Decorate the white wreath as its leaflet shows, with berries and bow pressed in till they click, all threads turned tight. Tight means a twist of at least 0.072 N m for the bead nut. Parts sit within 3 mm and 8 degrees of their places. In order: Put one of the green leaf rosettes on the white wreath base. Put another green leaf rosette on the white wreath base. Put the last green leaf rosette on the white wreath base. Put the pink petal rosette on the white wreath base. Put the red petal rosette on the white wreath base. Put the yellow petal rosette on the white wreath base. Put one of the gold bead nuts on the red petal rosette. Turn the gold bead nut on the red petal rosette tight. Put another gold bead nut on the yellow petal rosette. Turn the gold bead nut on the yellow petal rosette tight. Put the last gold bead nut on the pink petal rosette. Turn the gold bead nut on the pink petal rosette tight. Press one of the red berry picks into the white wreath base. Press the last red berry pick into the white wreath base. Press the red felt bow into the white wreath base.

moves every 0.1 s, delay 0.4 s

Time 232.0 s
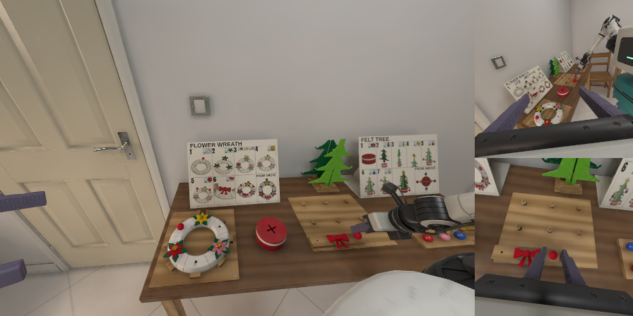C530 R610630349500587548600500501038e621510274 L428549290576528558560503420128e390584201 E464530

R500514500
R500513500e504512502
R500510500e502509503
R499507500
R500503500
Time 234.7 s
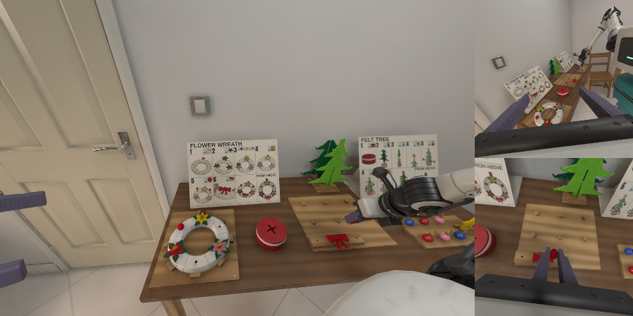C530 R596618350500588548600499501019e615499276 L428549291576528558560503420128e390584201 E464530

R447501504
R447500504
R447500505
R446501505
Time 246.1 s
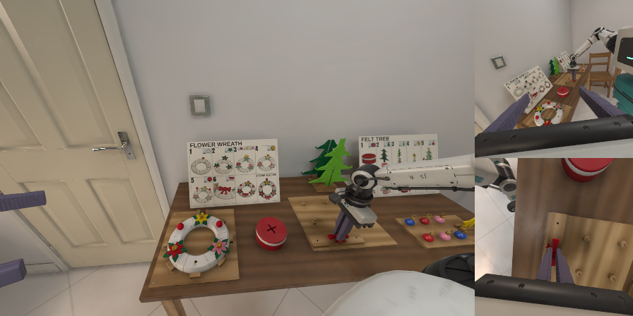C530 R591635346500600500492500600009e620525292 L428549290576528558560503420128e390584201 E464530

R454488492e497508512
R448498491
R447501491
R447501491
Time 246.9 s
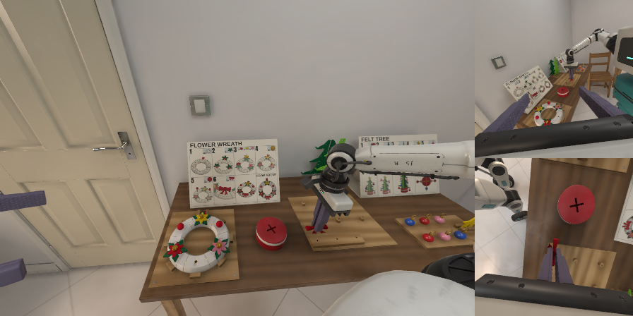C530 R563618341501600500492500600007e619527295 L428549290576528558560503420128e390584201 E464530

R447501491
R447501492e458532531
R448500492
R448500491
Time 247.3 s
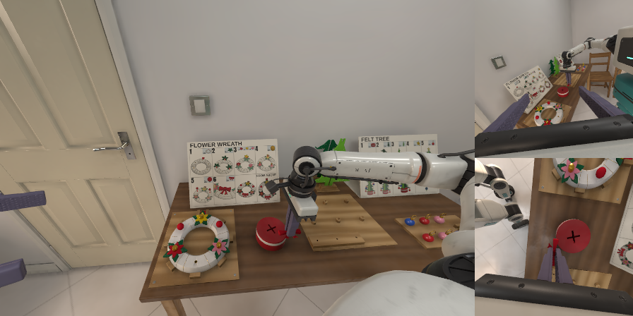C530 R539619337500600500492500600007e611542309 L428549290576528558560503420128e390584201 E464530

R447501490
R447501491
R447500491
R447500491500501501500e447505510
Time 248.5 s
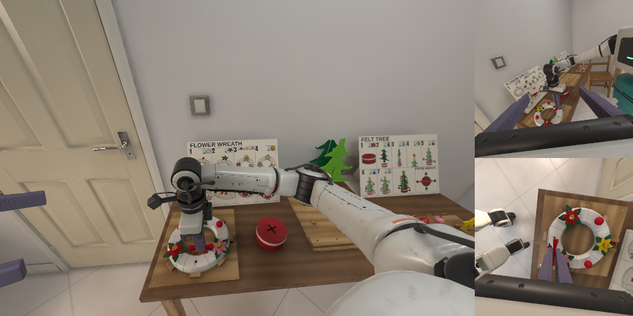C530 R470621326501600499493501600007e546566333 L428549290576528558560503420128e390584201 E464530

R500506500
hold
hold
hold
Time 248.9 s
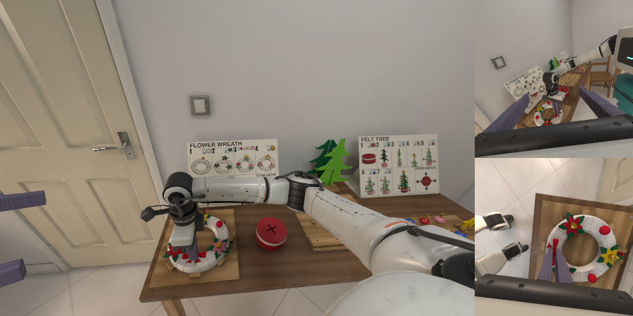C530 R466630325500600500493500600009e541570331 L428549290576528558560503420128e390584201 E464530

hold
hold
hold
R500504500
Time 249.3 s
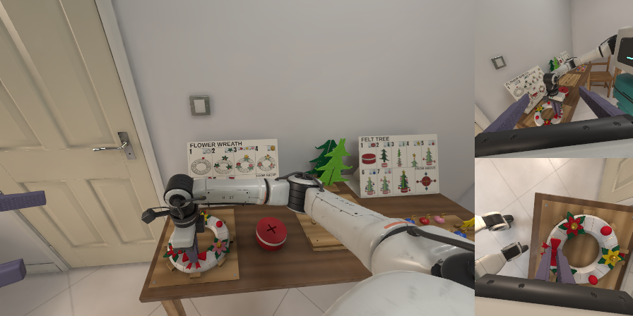C530 R466631325500600500493500600014e541570331 L428549290576528558560503420128e390584201 E464530

R501508500
R501509500
R500509500
R500507500
R500505500
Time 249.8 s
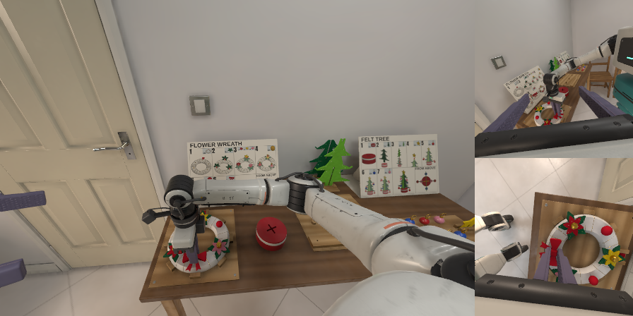C530 R466632325500600500493500600016e541570331 L428549290576528558560503420128e390584201 E464530

R500503500
hold
hold
R500504500
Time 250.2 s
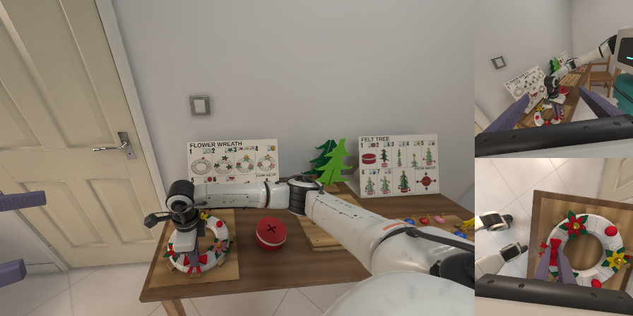C530 R466635325500600500493500600017e541572330 L428549290576528558560503420128e390584201 E464530

R500507500
R500510500
R500512500500500500500
R500513500
hold
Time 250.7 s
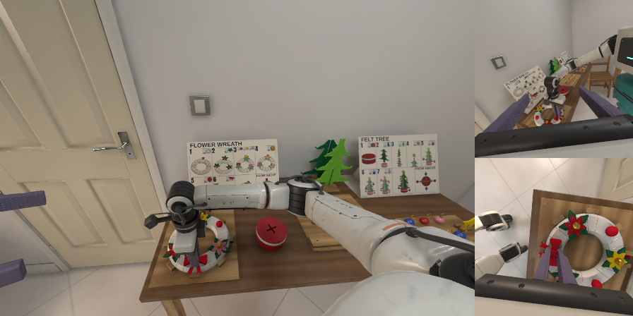C530 R466636326500600500493500600017e541572330 L428549291576528558560503420128e390584201 E464530

R500509500
R500506500
R500503500
R500501500
R500500500
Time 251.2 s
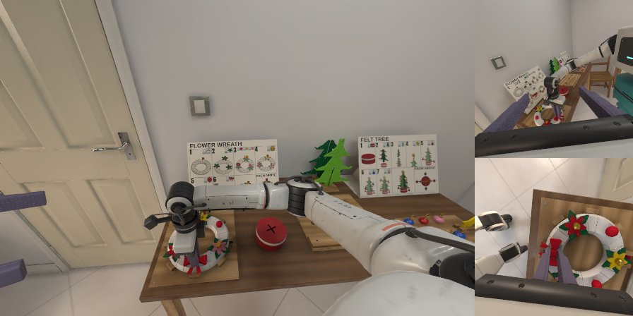C530 R466636326500600500493500600017e541572330 L428549291576528558560503420128e390584201 E464530

hold
hold
R500500500500500500521
hold
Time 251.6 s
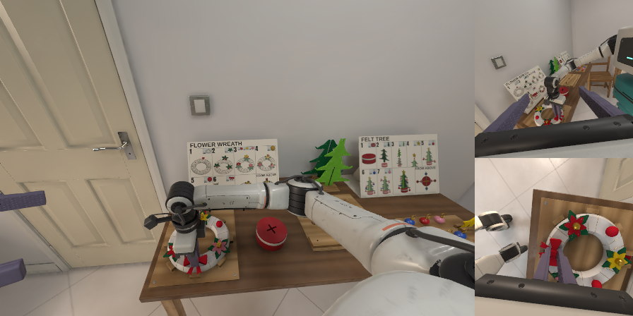C530 R466636325500600500493500600017e541572330 L428549290576528558560503420128e390584201 E464530

hold
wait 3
R500495500
R500486500
R501473500
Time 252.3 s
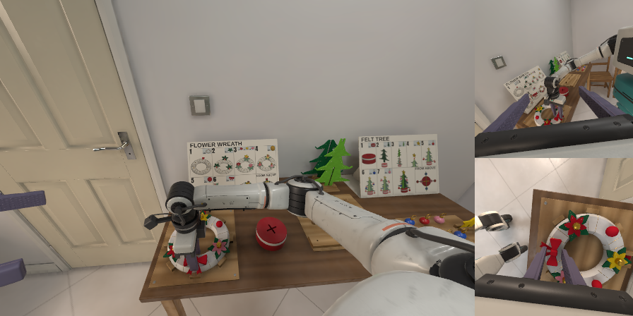C530 R466636325500600500493500600038e541572330 L428549290576528558560503420128e390584201 E464530

R503462500
R505457501
R505457501e501469510
R504465500e501468509
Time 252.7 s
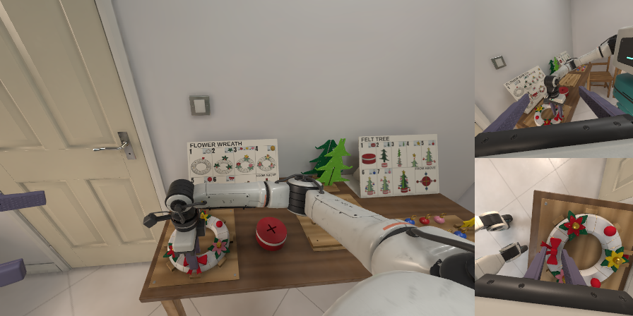C530 R466633325500600500493500600038e541571330 L428549290576528558560503420128e390584201 E464530

R503477500e499478505
R502488500e501486503
Re500494501
hold
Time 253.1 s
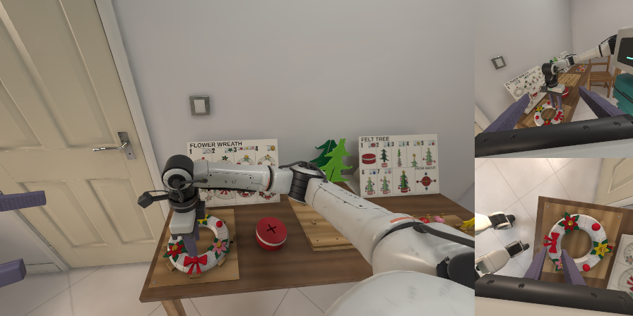C530 R468615325500600500493500600038e542561334 L428549290576528558560503420128e390584201 E464530

hold
hold
hold
hold
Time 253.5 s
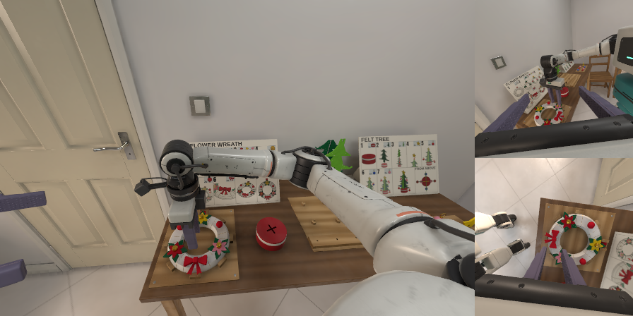C530 R469609325500600500493500600038e542555335 L428549290576528558560503420128e390584201 E464530

hold
hold
hold
hold
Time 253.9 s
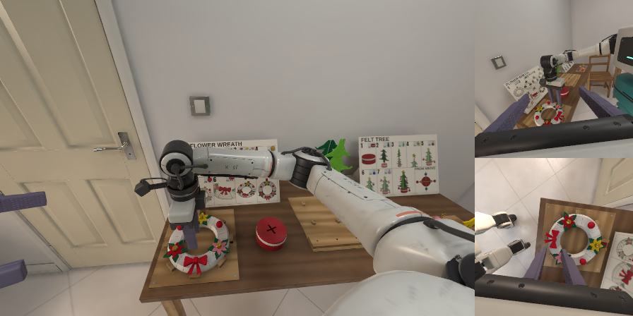C530 R469609325500600500493500600038e542555335 L428549290576528558560503420128e390584201 E464530

hold
hold
hold
hold
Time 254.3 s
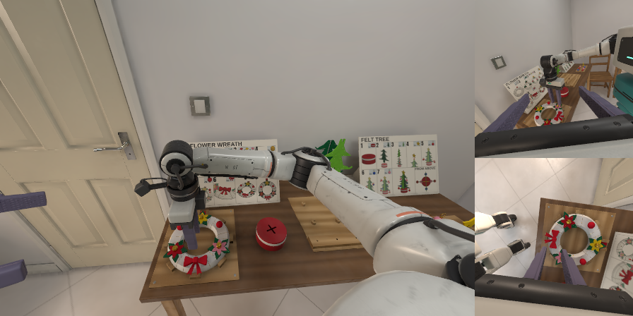C530 R469609325500600500493500600038e542555335 L428549290576528558560503420128e390584201 E464530

done
